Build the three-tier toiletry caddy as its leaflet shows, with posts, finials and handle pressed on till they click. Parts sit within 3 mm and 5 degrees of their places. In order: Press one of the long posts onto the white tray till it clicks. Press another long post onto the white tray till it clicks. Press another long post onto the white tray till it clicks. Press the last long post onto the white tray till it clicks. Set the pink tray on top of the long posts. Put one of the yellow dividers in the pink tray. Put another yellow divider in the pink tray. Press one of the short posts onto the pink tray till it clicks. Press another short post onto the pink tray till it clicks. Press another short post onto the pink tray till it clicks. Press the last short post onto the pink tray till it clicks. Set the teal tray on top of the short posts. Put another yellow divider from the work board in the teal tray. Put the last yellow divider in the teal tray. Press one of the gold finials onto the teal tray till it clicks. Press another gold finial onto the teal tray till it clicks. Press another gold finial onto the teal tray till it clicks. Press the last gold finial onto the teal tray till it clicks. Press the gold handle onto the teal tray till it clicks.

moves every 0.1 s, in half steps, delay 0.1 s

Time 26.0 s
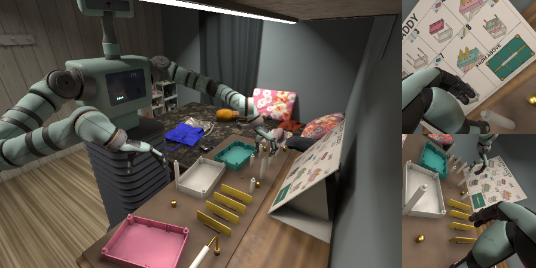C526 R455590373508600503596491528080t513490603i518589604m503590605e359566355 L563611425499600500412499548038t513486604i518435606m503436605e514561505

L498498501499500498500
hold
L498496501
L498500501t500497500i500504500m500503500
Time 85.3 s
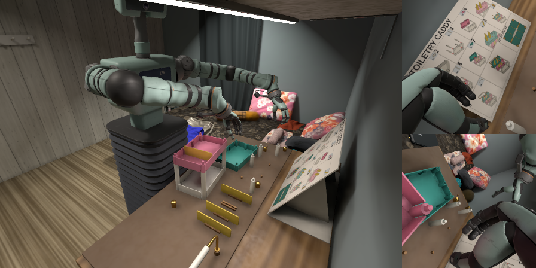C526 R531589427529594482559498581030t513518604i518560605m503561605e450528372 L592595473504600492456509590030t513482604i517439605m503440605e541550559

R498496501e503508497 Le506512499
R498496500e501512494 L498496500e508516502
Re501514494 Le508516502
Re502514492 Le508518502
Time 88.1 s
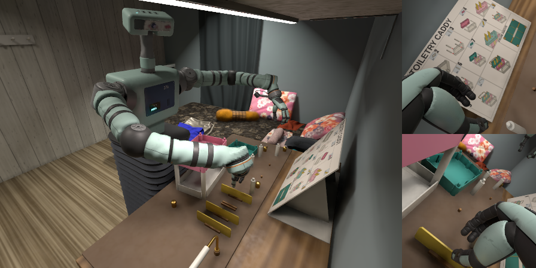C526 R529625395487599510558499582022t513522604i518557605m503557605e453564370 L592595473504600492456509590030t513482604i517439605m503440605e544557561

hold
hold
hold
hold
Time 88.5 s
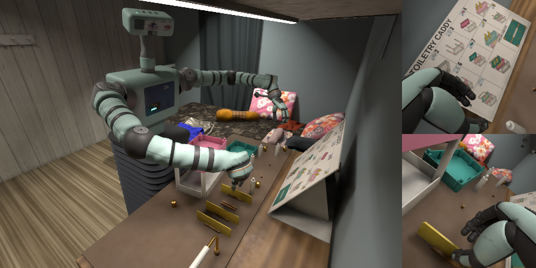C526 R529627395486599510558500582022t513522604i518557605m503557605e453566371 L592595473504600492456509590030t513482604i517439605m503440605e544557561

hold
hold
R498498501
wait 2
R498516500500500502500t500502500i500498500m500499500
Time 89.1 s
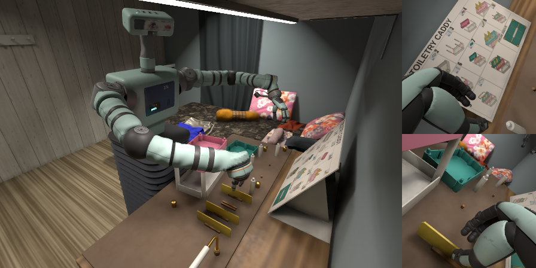C526 R529628395486599510558500582022t513522604i518557605m503557605e453566371 L592595473504600492456509590030t513482604i517439605m503440605e544557561

R498536500t500505500i500495500m500495500
R496538499t500505500i500495500
R496528499t500505500i500495500m500495500
R496514499t500504500i500495500m500495500
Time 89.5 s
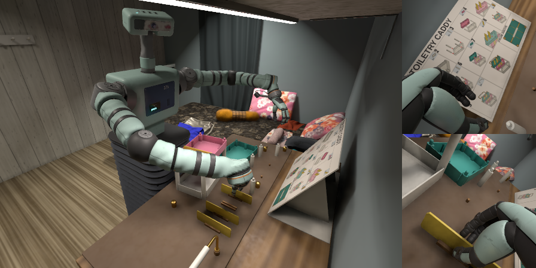C526 R529636395485598510558500582012t513527604i518552605m503552605e455571374 L592595473504600492456509590030t513482604i517439605m503440605e544557561

Rt500504500i500494500m500495500
Rt500504500i500494500m500495500
Rt500504500i500494500m500495500
Rt500504500i500495500m500495500
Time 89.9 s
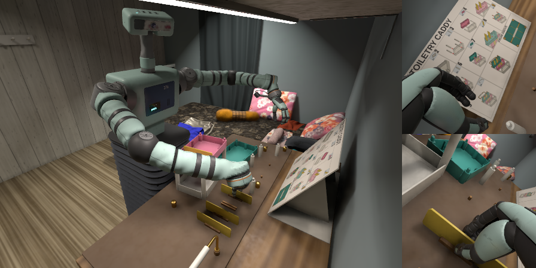C526 R529636395485598510558500582003t513531605i518546606m503547605e455571374 L592595473504600492456509590030t513482604i517439605m503440605e544557561

Rt500502500m500497500
Rt501517493i499488494m501495497
Rt504532481i498478487m501490493
Rt507542469i497472480m501486490
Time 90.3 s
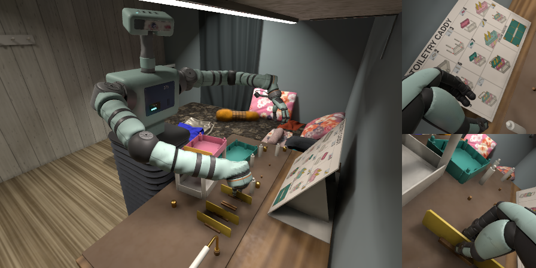C526 R529636395485598510558500582000t513532605i518542606m504544605e455571374 L592595473504600492456509590030t513482604i517439605m503440605e544557561

Rm501487492
Rt507539471i497470480m501485491
Rt507539472
hold
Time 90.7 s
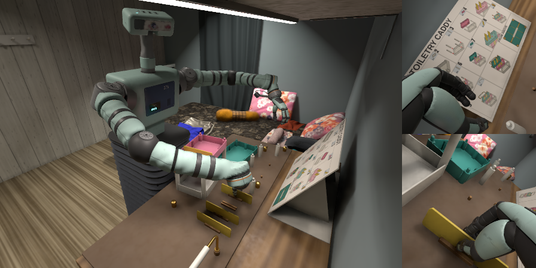C526 R529636395485598510558500582000t513535603i518544606m504544605e455571374 L592595473504600492456509590030t513482604i517439605m503440605e544557561

hold
R496476499
R498450500
R498426501502498499500
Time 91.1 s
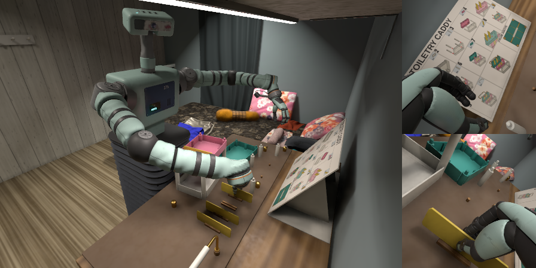C526 R529633395485598510558500582000t513535603i518544606m504544605e454570373 L592595473504600492456509590030t513482604i517439605m503440605e544557561

R499406504504496499500
R502394509504496499500
R503390515504496499500
R499390520504496499500
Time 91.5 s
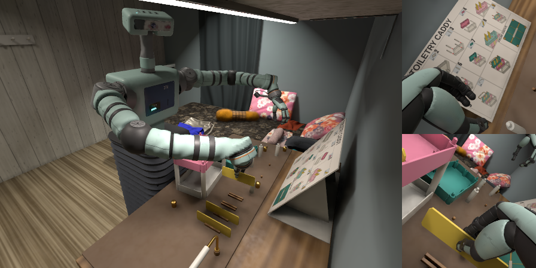C526 R530613396486598512556498583000t513535603i518544606m504544605e453561370 L592595473504600492456509590030t513482604i517439605m503440605e544557561

R493392529504494499500e499470496
R478402544504496499500e490478490
R462418557504496499500e481472485
R445440567504496499500
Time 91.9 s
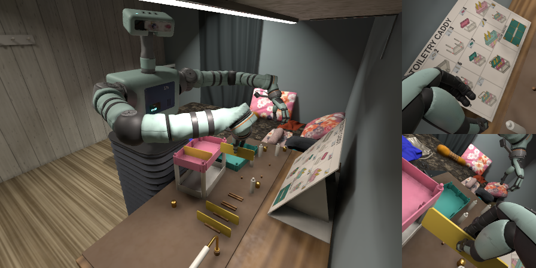C526 R527591405487598514553495585000t513535603i518544606m504544605e451553367 L592595473504600492456509590030t513482604i517439605m503440605e544557561

R430464574504496499500
R421488576506494499500
R417504575506494499500
R423520566506496499500
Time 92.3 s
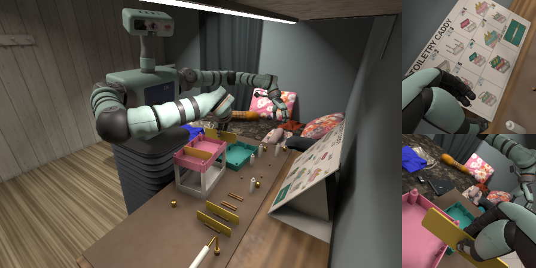C526 R513585421488598516550492586000t513535603i518544606m504544605e443549363 L592595473504600492456509590030t513482604i517439605m503440605e544557561

R432532556506496499500e472516487
R455536537
R478534515
R492520506
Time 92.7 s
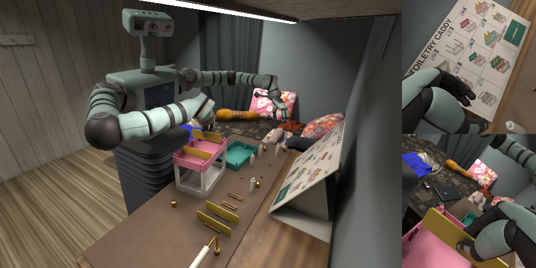C526 R501591431488598518548490587000t513535603i518544606m504544605e437552360 L592595473504600492456509590030t513482604i517439605m503440605e544557560

R496508501
hold
hold
R498500501500498500500
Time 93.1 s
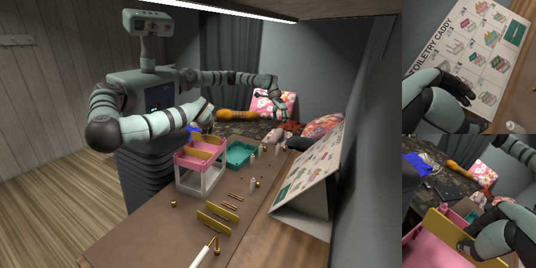C526 R500594431488597519548489587000t513535603i518544606m504544605e437554360 L592595473504600492456509590030t513482604i517439605m503440605e544557560

R498504501
R498510500498498501500
R498514500
R498516500500500500500
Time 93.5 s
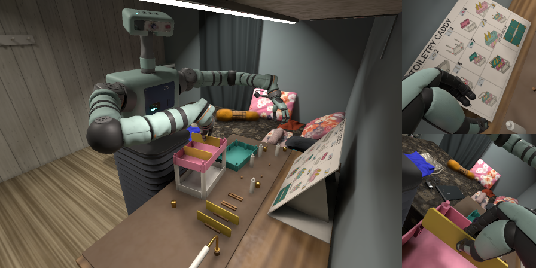C526 R500596431487598517547491588000t513535603i518544606m504544605e438554360 L592595473504600492456509590030t513482604i517439605m503440605e544557561

R496514499
R496508499
hold
hold
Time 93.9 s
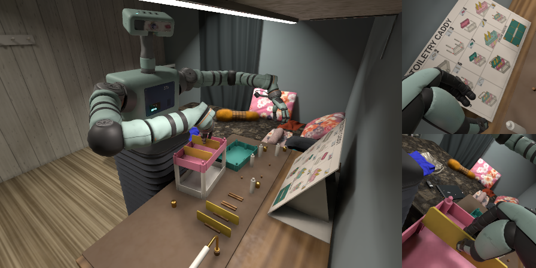C526 R500599431487598518547490588000t513535603i518544606m504544605e437556360 L592595473504600492456509590030t513482604i517439605m503440605e544557561

hold
R496506499499500498500
R496514499
R496516499499500498500
R496516499t507538473i496469479
